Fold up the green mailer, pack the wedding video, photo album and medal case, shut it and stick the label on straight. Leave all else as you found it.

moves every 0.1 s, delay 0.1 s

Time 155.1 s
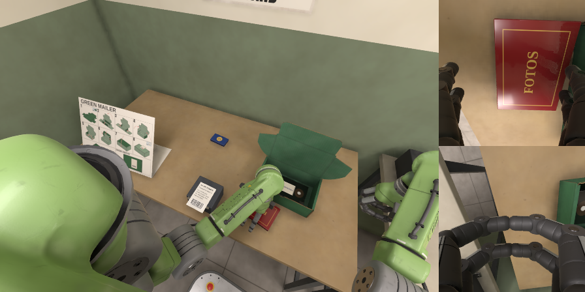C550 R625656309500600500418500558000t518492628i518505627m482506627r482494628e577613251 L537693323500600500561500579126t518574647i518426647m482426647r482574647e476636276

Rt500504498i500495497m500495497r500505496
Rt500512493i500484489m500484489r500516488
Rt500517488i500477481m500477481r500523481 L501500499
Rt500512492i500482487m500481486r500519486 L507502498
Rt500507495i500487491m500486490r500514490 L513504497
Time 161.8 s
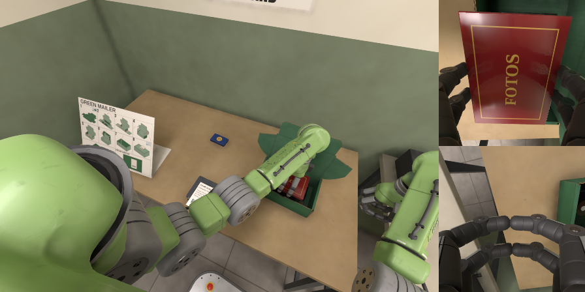C550 R624656309500600500418500558000t518491629i518506628m482508628r482493628e577613251 L570672347499600500550500587104t518561648i518441647m482440647r482560647e509615300

Rt500508495i500489493m500488493r500511493
Rt500515489i500479484m500478484r500521484 L499499500
Rt500515489i500479483m500478482r500521482
Rt500509494i500485489m500484489r500516488
Rt500505497i500490494m500490493r500511493 L499501501
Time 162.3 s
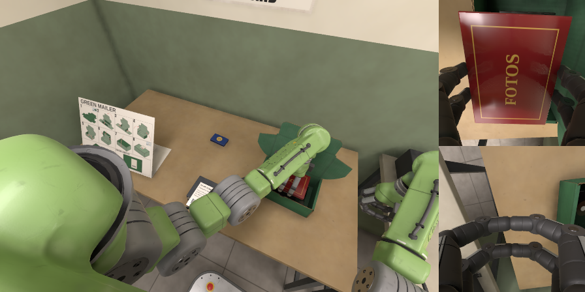C550 R624656309500600500418500558000t518494627i518504627m482505627r482494627e577613251 L571672348500600500550500587104t518561648i518441647m482440647r482560647e509615301

Rt500501500i500496498m500496498r500505497 L503504506
Rt500497502i500503501m500502501r500499501 L506510511
Rt500496502i500504502m500503502r500497502 L506517512r500464500
L504524509
Rt500504498i500495497m500495497r500505496 L502528504
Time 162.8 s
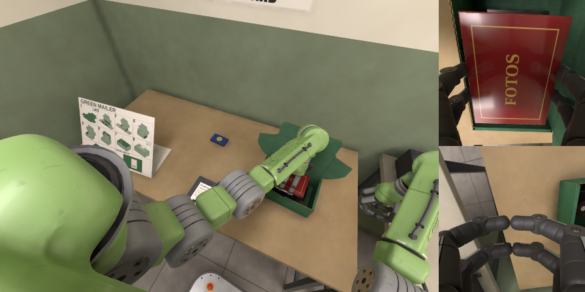C550 R624656309500600500418500558001t518490629i518507628m482508628r482492629e577613251 L573679352500600500550500587104t518561648i518441647m482440647r482560647e512614304

Rt500512493i500484489m500484489r500516488 L499528500
Rt500517488i500477481m500477481r500523481 L498523499
Rt500512492i500482487m500481486r500519486 L499517499
Rt500507495i500487491m500487491r500513491 L499513499
Rt500503498i500493496m500493496r500507496 L499510499
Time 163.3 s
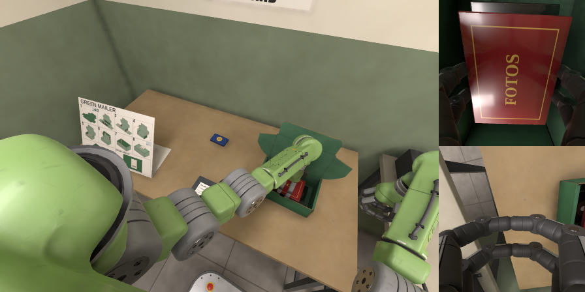C550 R624656309500600500418500558000t518494627i518505627m482505627r482494627e577613251 L574692353500600500550500587104t518561648i518441647m482440647r482560647e514615306

Rt500499501i500499500m500499500r500501500
Rt500496502i500504502m500503502r500496502 L498500499
Rm500503502
Ri500502500m500501500r500499500
Rt500507495i500489493m500489492r500512493
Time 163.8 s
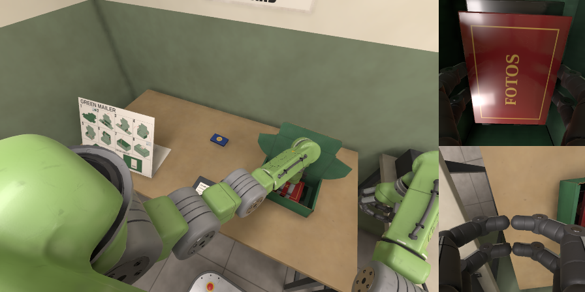C550 R624656309500600500418500558001t518490629i518508629m482508629r482491628e577613251 L574694353500600500550500587104t518561648i518441647m482440647r482560647e514616306

Rt500515489i500479484m500479483r500521484
Rt500515489i500479483m500479483r500521483
Rt500509494i500485489m500484489r500515489 L498498499t500482501
Rt500505497i500490494m500490494r500510494
Rt500501500i500496498m500495498r500504498
